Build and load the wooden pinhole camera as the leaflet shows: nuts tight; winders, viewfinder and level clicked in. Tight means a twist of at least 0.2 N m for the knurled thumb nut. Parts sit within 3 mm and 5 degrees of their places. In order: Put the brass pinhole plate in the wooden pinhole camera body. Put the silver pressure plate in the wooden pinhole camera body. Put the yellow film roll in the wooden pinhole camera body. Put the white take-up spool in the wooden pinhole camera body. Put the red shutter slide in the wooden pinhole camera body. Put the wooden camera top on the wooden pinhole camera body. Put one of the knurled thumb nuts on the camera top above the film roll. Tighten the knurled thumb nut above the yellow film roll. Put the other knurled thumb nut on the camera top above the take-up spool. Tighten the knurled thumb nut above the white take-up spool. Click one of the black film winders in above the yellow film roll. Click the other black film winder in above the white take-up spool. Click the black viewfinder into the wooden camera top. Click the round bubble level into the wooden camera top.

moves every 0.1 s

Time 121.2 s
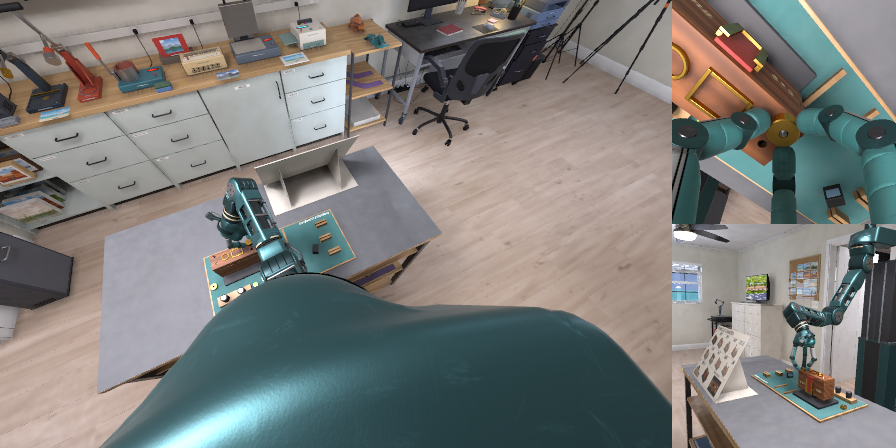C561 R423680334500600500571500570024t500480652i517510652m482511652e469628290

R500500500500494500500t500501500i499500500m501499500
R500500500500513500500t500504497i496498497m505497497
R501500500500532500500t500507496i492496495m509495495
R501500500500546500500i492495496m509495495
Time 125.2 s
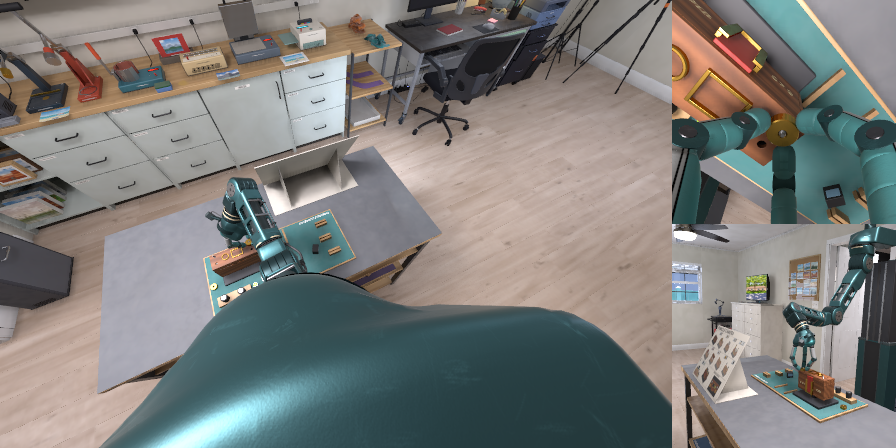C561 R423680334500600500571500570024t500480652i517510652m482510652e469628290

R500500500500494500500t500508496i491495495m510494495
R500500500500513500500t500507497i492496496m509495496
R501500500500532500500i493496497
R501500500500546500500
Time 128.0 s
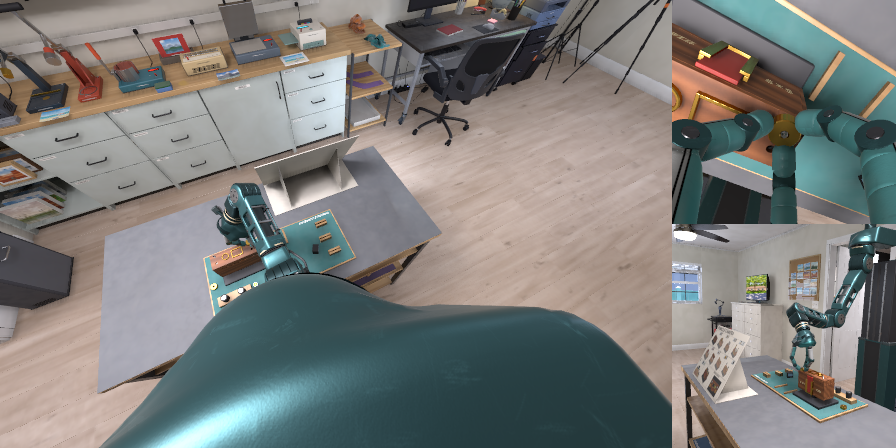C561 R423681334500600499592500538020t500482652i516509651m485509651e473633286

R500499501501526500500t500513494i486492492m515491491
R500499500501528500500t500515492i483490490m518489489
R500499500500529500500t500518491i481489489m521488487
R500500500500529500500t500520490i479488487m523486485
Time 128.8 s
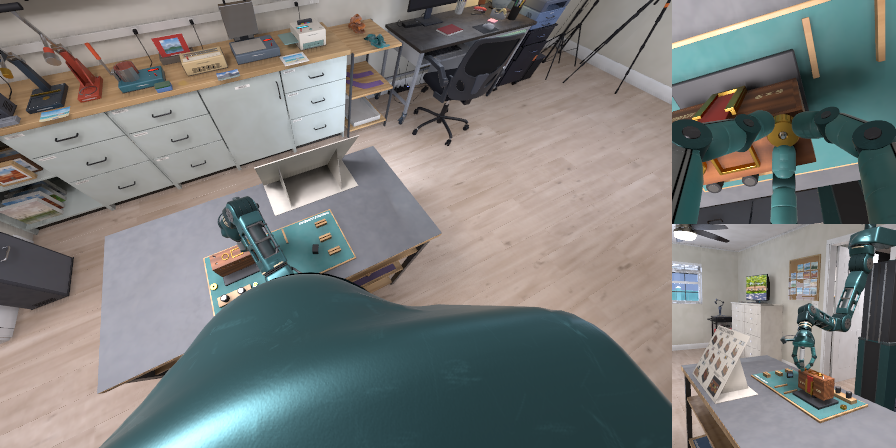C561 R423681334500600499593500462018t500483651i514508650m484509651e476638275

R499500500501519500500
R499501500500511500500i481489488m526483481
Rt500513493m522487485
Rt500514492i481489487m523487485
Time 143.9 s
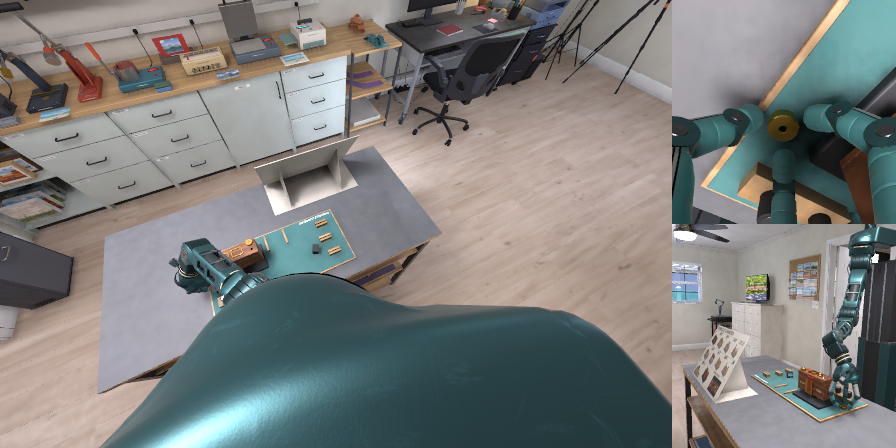C561 R387707301501600500585500552035t500474653i522513652m478513653e454629275

R500504499i496498500
Rt500506500i494497500m505497500
Rt500506500i494497500m505497500
Rt500506500i495497500m505497500
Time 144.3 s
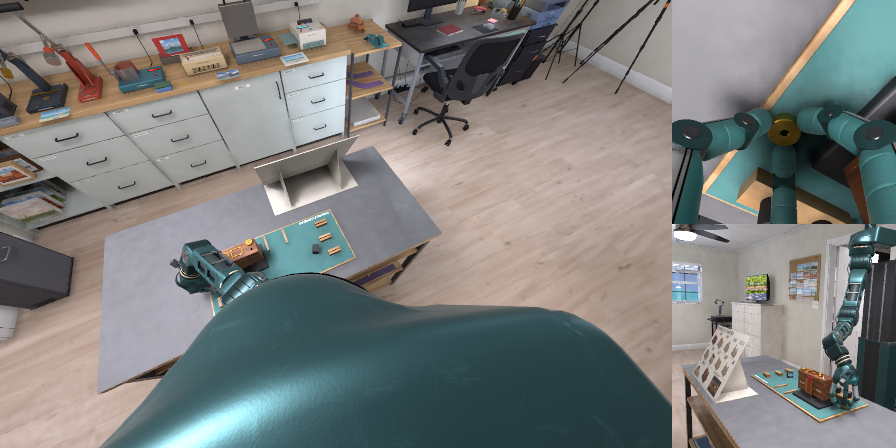C561 R387708301500600500585500552022t500481653i517510653m483510653e453628275

Rt500502499i498499499m503498499
Rt500505497i493496496m508496496
Rt500509495i489494493m512493493
R500496500t500511495i486492493m514492492
R500491500i487493493
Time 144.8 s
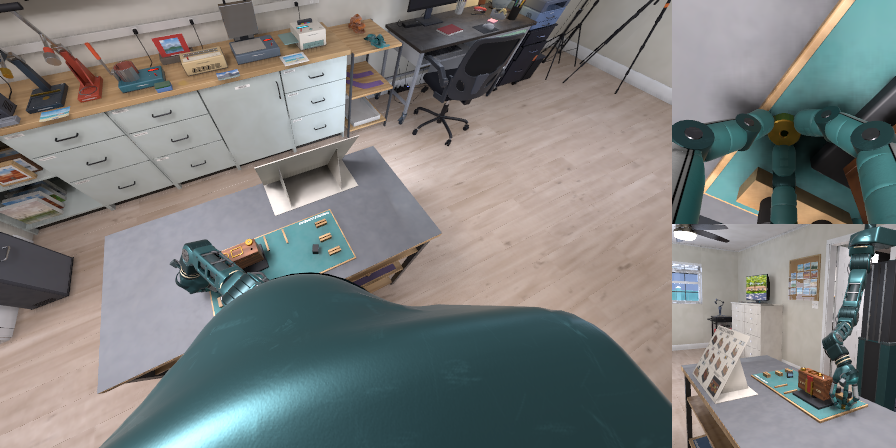C561 R387707301500600499585500552019t500482653i515509652m484509653e454629275

R500489500i488493494
R501491500
hold
hold
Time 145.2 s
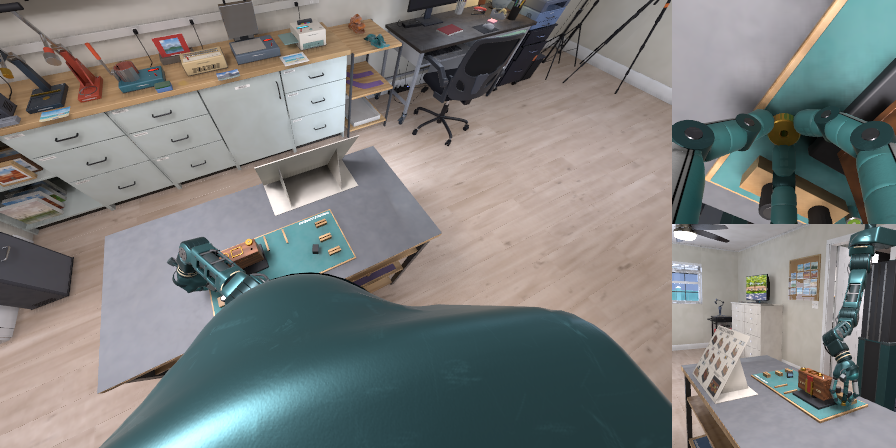C561 R387704301500600500585500552019t500482653i515509652m484509653e455630274

hold
hold
R500488500
R500476500
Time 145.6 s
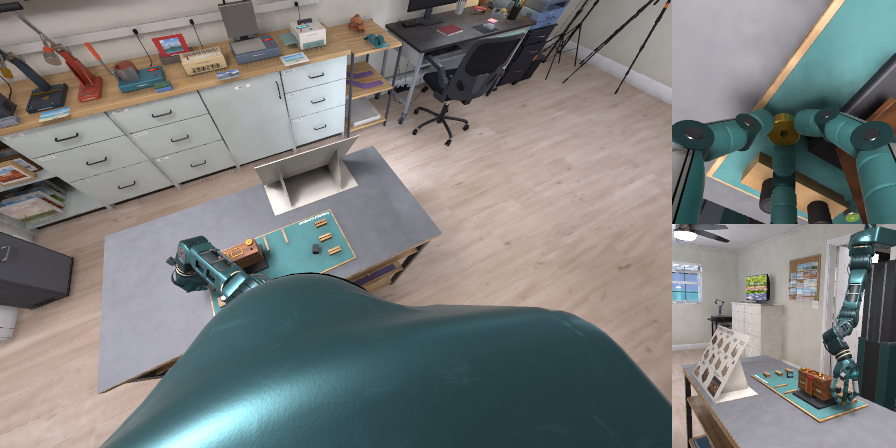C561 R387701301500600500585500552019t500482653i515509652m484509653e455630274

R500463500
R500455500500500500500
R501448503502501503500
R503449507503503506500
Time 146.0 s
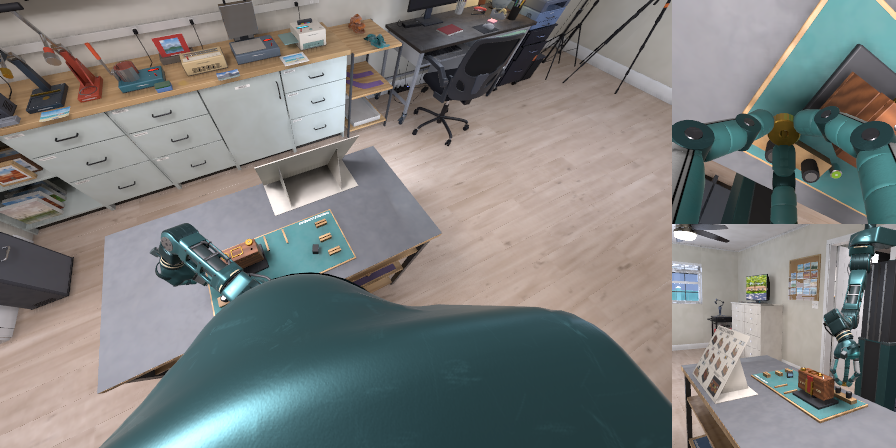C561 R388682302497600502586502552019t500482653i515509652m484509653e457632273

R509458519505506510500
R513468532505508511500
R517483539500509503500
R515495539494508494500
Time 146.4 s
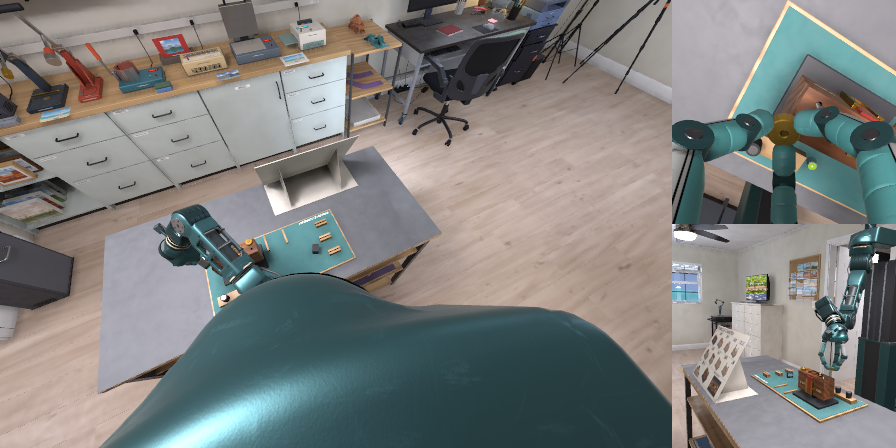C560 R392671315489599505590508542019t500482653i515509652m484509653e462634275

R510501530492506490500
R505502517494504491500
R502501506497502494500t500511495i489493494m513491493
R501500500i489493494m513491493
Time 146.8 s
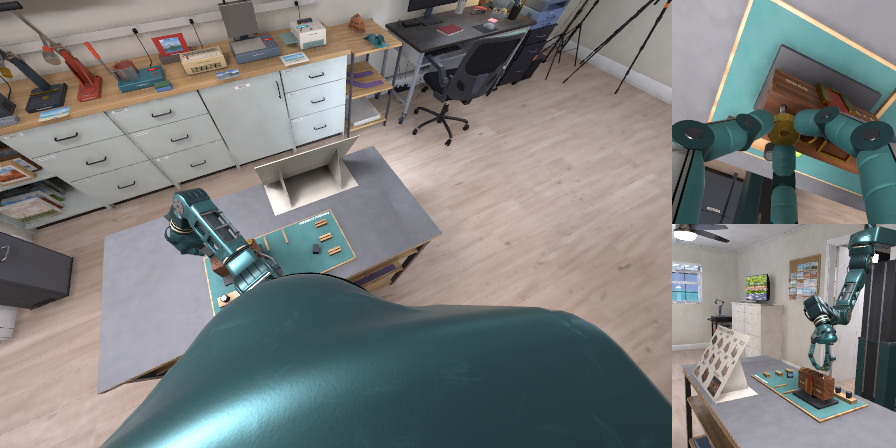C561 R395672321500600498593501537019t500482653i515509652m484509653e458627283

Ri489493494m513491493
Ri489493494m513491493
R500501500i489493494m513491492
R499507500i489493494m513491492
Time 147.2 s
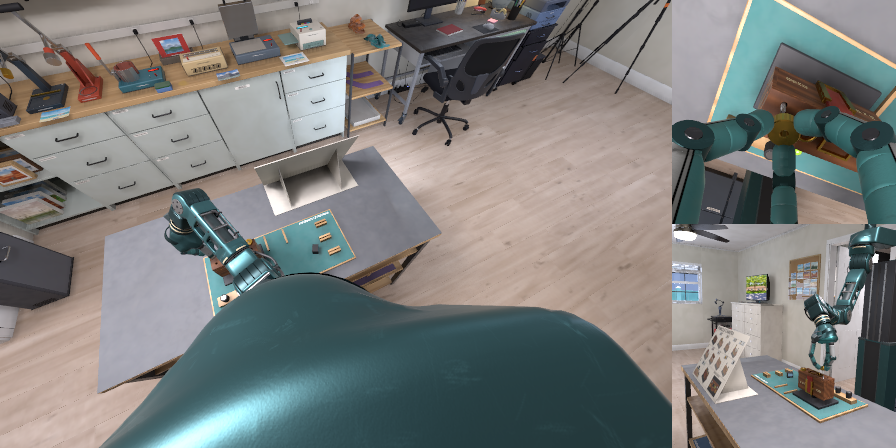C561 R395672321500600498593501537019t500482653i515509652m484509653e458627283

R499513499499500500500i489493494m513491492
R500514499i489493494m512491493
R500511499i489493494m512491493
R500508500i489493494m512491493
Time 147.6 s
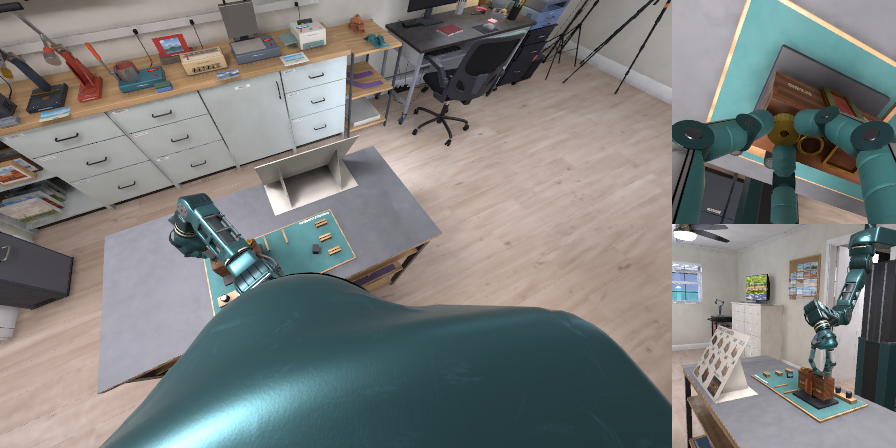C561 R395677321500600497593501537019t500482653i515509652m484509652e458627283

R500507500i489493494m512491493
R500506500502500500500i489493494m512490493
R500506500503500500500i489493494m512490493
Ri489493494m512490493
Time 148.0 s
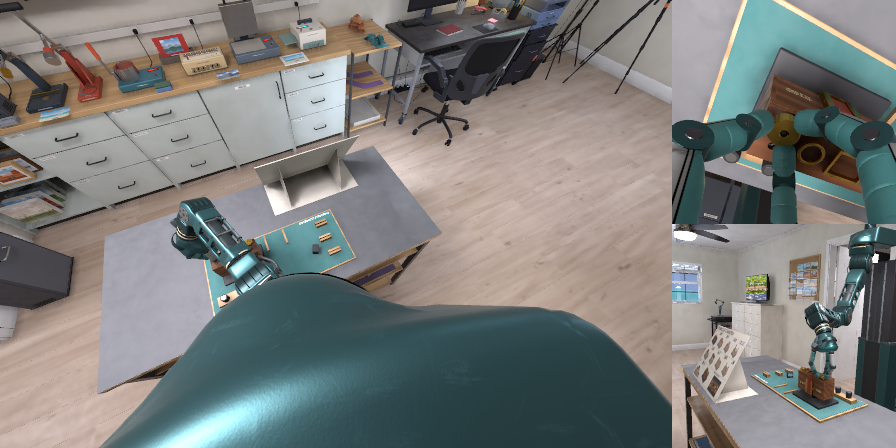C561 R395680320500600500593500537019t500482653i515509652m484509652e459628282

R500501500501500500500i489493494m512490493
R500500500i489493495m512490493
Ri489493495m512490493
R500500500500501500500t500508496i492494496m509493495
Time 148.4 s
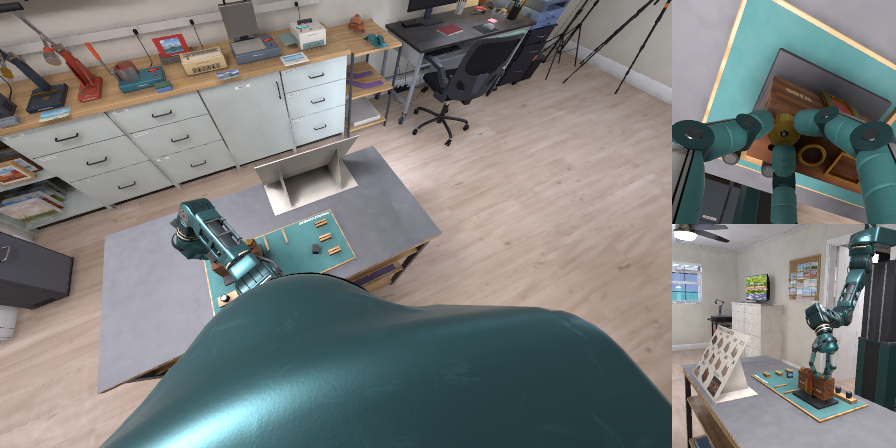C561 R395680320500600500593500537019t500482653i515509653m484509653e459629282

R500500500500506500500t500503499i497498499m503497499
R500501500500514500500t500499500i500500499m501500500
R500502500500525500500t500501500m501500500
R500502500500534500500t500501500
